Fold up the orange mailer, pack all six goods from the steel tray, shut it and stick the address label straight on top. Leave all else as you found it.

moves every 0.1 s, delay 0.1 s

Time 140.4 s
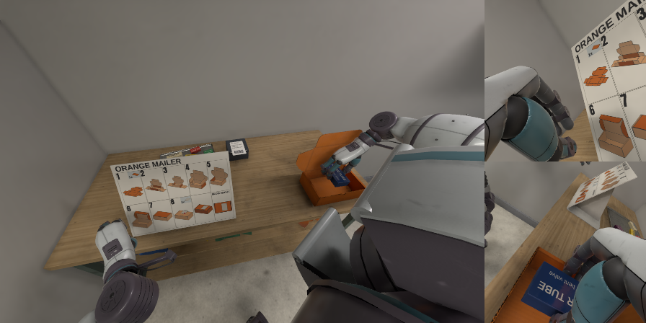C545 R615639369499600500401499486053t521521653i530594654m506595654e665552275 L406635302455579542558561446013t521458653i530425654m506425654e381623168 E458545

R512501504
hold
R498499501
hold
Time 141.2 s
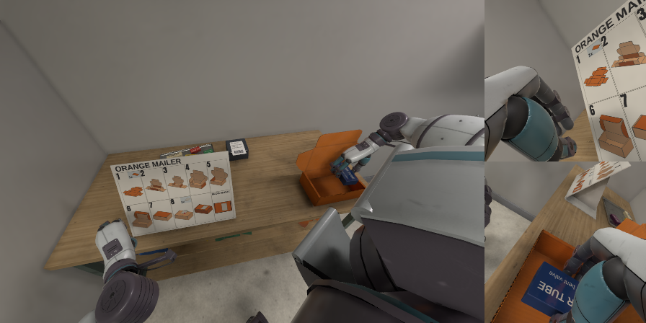C545 R621646371500600500401500489053t521521653i530594654m506595654e665554278 L406635302455579542558562446013t521458653i530425654m506425655e381623168 E458545

R500540503500501500500
R500531502
R500520500
R500509500
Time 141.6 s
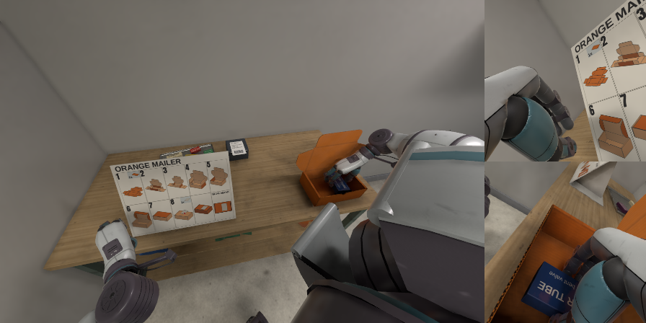C545 R621662372500600499400500491053t521521653i530594654m506595654e663559282 L406635302455579542558561446013t521458653i530425654m506425655e381623168 E458545

hold
R500500499
R500500499
hold
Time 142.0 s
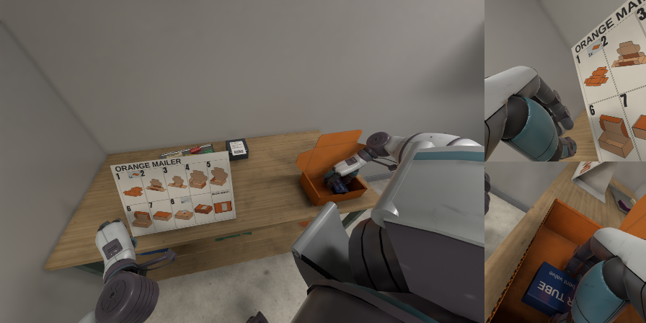C545 R621664372500600500400500491053t521521653i530594654m506595654e663560282 L406635302455579542558561446013t521458653i530425654m506425655e381623168 E458545

hold
Rt501507500i499495500m500497500
Rt501500500i500499500m500499500
Rt500499500i500501500m500501500
hold
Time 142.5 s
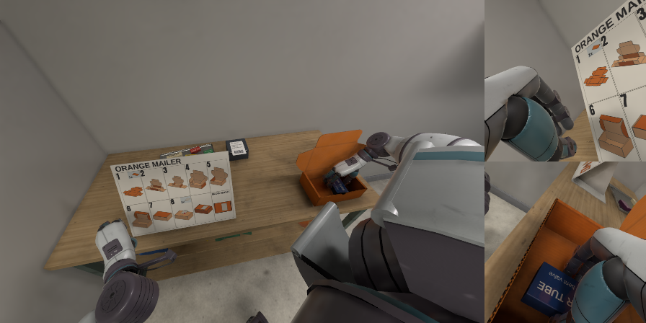C545 R621664372500600500400500491056t522519653i530595654m506595654e663560282 L406635302455579542558561446013t521458653i530425654m506425654e381623168 E458545

Rt499500500i500501500m500502500
Rt500499500i500501500
Rt500495500i500505500m500505500
Rt500493500i500507500m500507500
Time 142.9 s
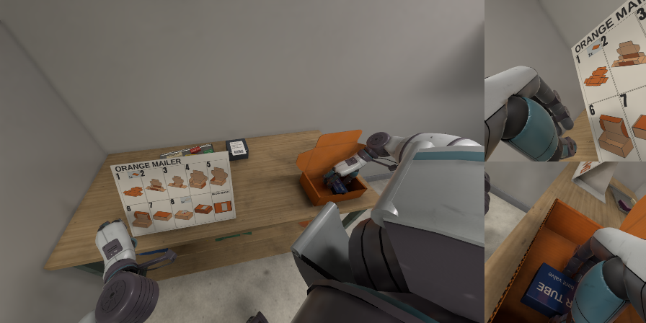C545 R621663372500600500400500491060t522517653i530597654m506598654e663560282 L406635302455579542558561446013t521458653i530425654m506425655e381623168 E458545

Rt500495500
Ri500503500
hold
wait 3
R500497500
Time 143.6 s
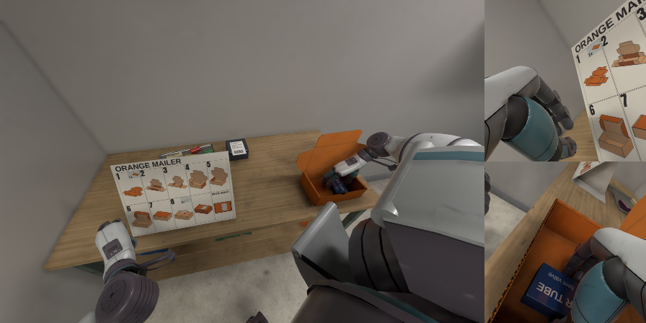C545 R621663372500600500400500491070t521512653i530603654m506603654e663560282 L406635302455579542558561446013t521458653i530425654m506425654e381623168 E458545

R500492500
R499478499
R499460497
R493452495500499500500t500504500i500496500m500497500
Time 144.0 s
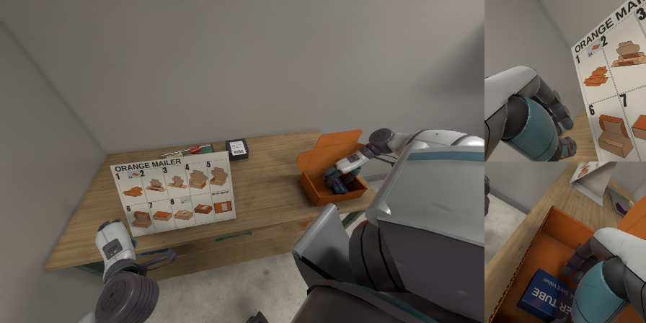C545 R620654372500600500400500491070t521512653i530603654m506604654e664556278 L406635302455579542558562446013t521458653i530425654m506425655e381623168 E458545

R481457492500498500500t500508500i500493500m500493500
R466469490500496500500t500511500i500490500m500490500e502491494
R451481488499495500500t500504500i500495500m500495500e500496503
R442489487499494500500t500503500i500495500m500495500e498498511
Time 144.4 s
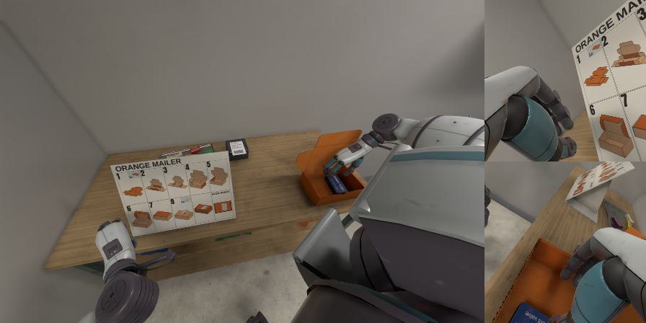C545 R607639368501600501401501486052t522521653i530594654m506595654e665552276 L406635302455579542558562446013t521458653i530425654m506425655e381623169 E458545

R437492486499493501500t500503500
R436493486500493501500m500497500
R437493490500494501500t500502500i500499500m500499500
R438493498500495501500t500506499i500495500m500498500e491500535
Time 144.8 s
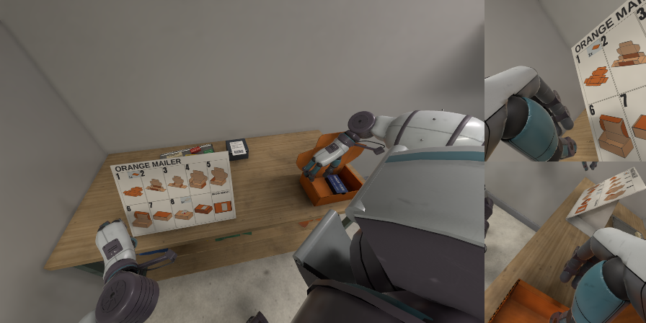C545 R576636362501600500403501475046t522524653i530591654m506591654e664549286 L406635302455579542558562446013t521458653i530425654m506425655e381623169 E458545

R439494508500497501500t500501500i499500500m500500501e486502544
R441494518500498501500i500501500e480500553
R442494527e476497557
R442493531m500500499e471498558
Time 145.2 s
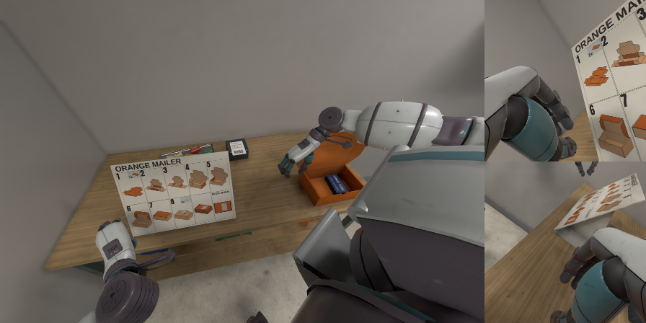C545 R553633370501600500404501473045t521525653i530591654m506592655e655549308 L406635302455579542557562446013t521458653i530425654m506425655e381623168 E458545

R442494532500501501500
R442494532500502501500
R443495533501504501500
R444497534501507501500
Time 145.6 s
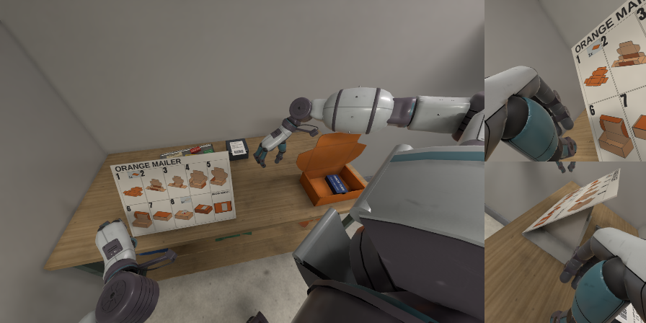C545 R526630385501600499403501477045t521525653i530591654m506591654e640546332 L406635302455579542558562446013t521458653i530425654m506425655e381623168 E458545

R445498535501510500500
R445498536501511500500
R444498536501511501500e456493538
R444499536501512501500
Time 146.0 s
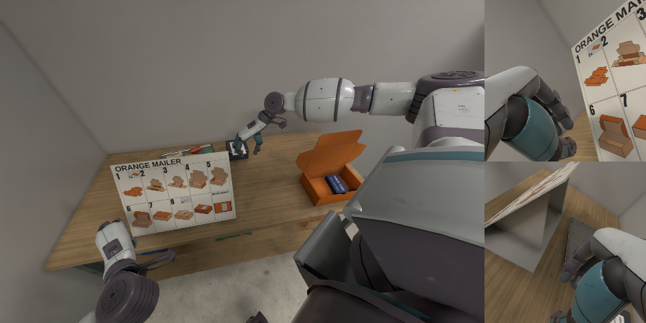C545 R504630398501600498400501490045t521525653i530591654m506591654e622544350 L406635302455579542558562446013t521458653i530425654m506425654e381623168 E458545

R444498536502513501500
R443501531502515500500
R441501526502517500500e452491526
R439502521502519501500e450488524
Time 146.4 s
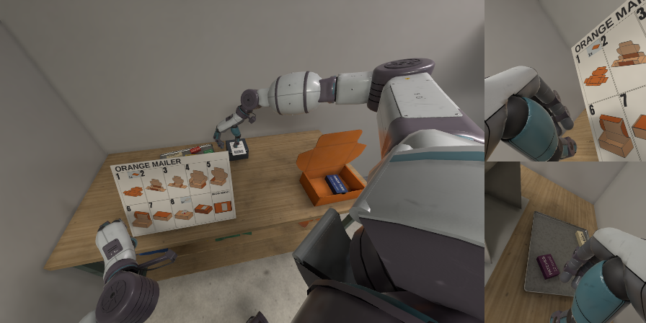C545 R480630412501600499401501512045t521525653i530591654m506591654e600541364 L406635302455579542558562446013t521458653i530425654m506425655e381623168 E458545

R438502516502521501500e448488521
R439504512502522500500e446491519
R438503512502523500500e446499516
R439506512502524500500
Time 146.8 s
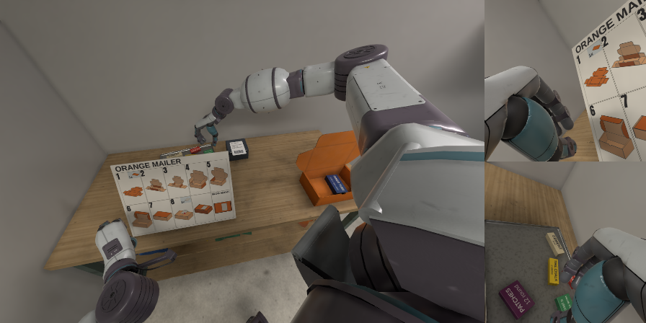C545 R453631418501600498410502543045t521525653i530591654m506591654e577538372 L407635302455579542558561446013t521458653i530425654m506425654e381623168 E458545

R437504513502524501500
R435504512502524501500
R435505512502524500500e428506504
R434505512503524500500e424506499
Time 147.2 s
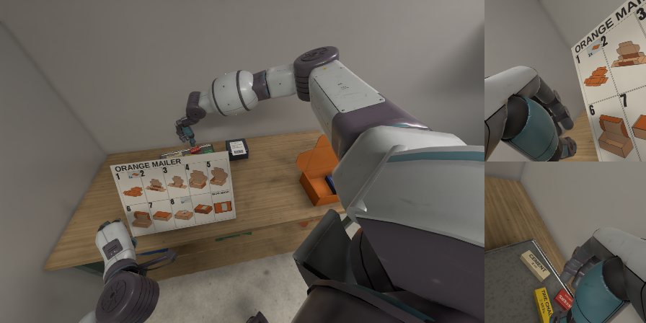C545 R425633422500600498430502572045t521525653i530591654m506591654e548540376 L406635302455579542558562446013t521458653i530425654m506425654e381623168 E458545

R434504512503524500500e421508493
R445505510502521500500e431510490
R471501506502512500500
R494500503
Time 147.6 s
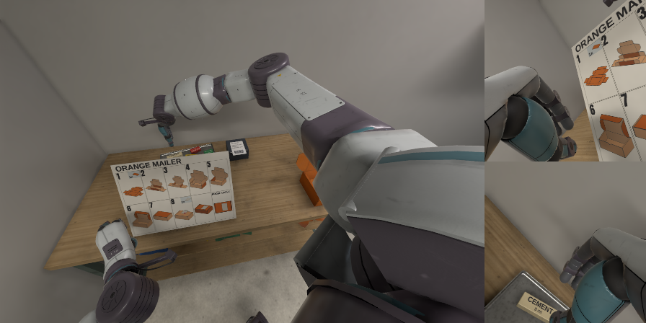C545 R404635426501600498453502588045t522525653i530591654m506591654e522543373 L407635302455579542558561446013t521458653i530425654m506425655e382623168 E458545

hold
hold
hold
hold
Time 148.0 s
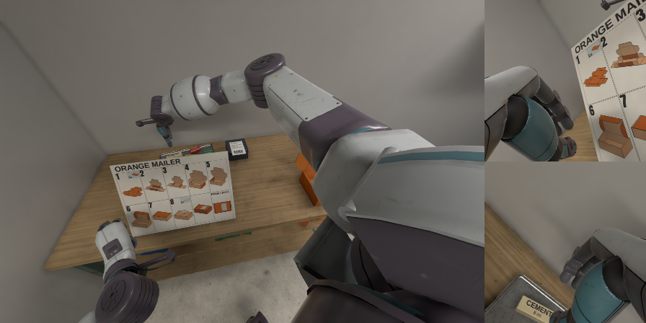C545 R403635427500600500453500588045t522525653i530591654m506591654e521543373 L406635302455579542557562446013t521458653i530425654m506425655e381623168 E458545

R498501501
R499501501
hold
hold
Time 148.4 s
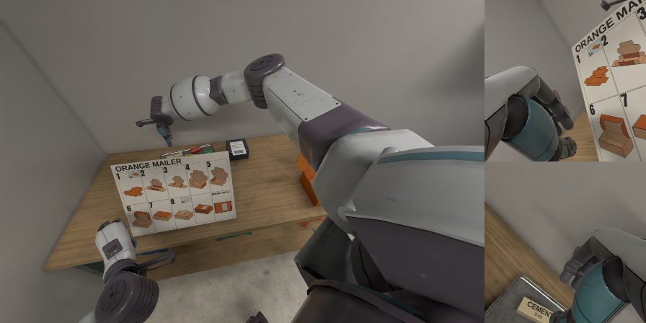C545 R403635427500600500453500588045t522525653i530591654m506591654e521543373 L406635302455579542558561446013t521458653i530425654m506425654e381623168 E458545

hold
R497518499
R496536498
R496546497e487523496
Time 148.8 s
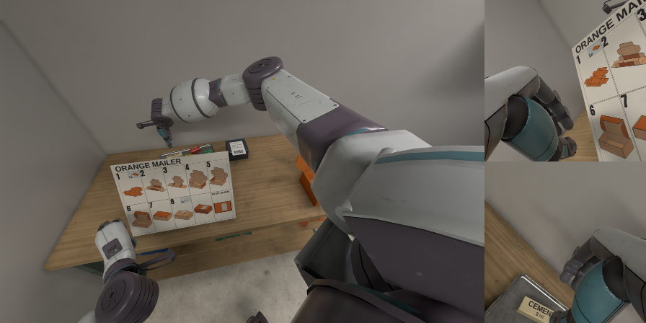C545 R402643427500600500453501588045t522525653i530591654m506591654e519548373 L406635302455579542558561446013t521458653i530425654m506425654e381623168 E458545

R496541499e487520495
R497535499e489519495
R499531498t500502500i500499500m500499500e491518495
R501525500t500505500i500495500m500496500
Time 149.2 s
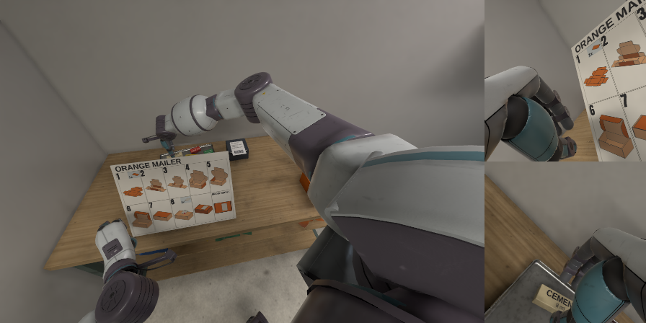C545 R401660426501600500453501588044t522526653i530590654m506591654e514556371 L406635302455579542558562446013t521458653i530425654m506425654e381623168 E458545

R500519500t500509500i500492500m500492500
R500512500t500510500i500490500m500490500
Rt500511500i500489500m500489500
Rt500501500i500499500m500501500
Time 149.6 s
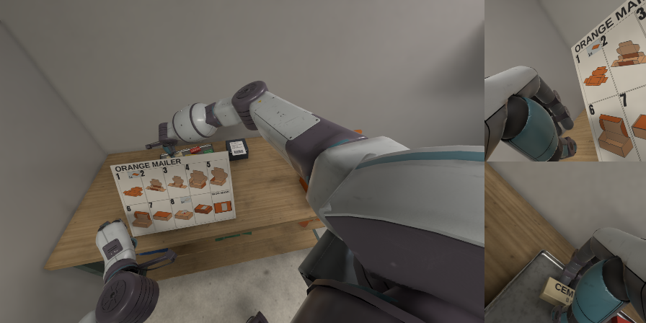C545 R401664426500600500453500588025t522535654i530580655m506581654e512560370 L406635302455579542558561446013t521458653i530425654m506425655e381623168 E458545

Rt500506498i500498499m500501499
Rt501511496i500494497m500499498
Rt501512497i499492498m500496499
R500500500t501511497i499491498m500495499
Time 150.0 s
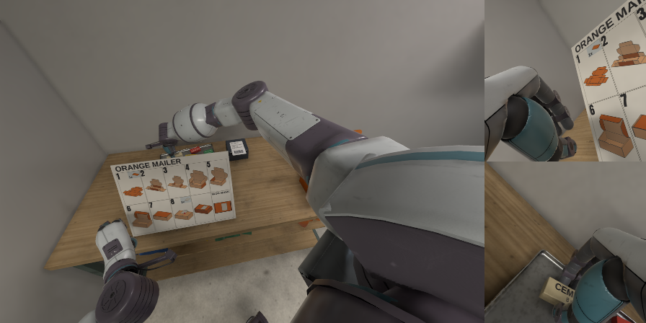C545 R401664426500600500453500588023t522537653i530580654m506582654e512560370 L406635302455579542558561446013t521458653i530425654m506425655e381623168 E458545

hold
Rt501511497
hold
R501499500
R501499499
hold
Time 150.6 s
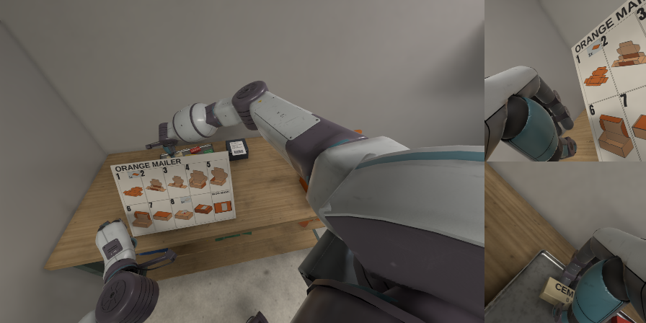C545 R401664426500600500453500588023t522537653i529580654m505581654e513560370 L406635302455579542558561446013t521458653i530425654m506425655e381623168 E458545

hold
R500500500
hold
R500489500
R501469500e508481505
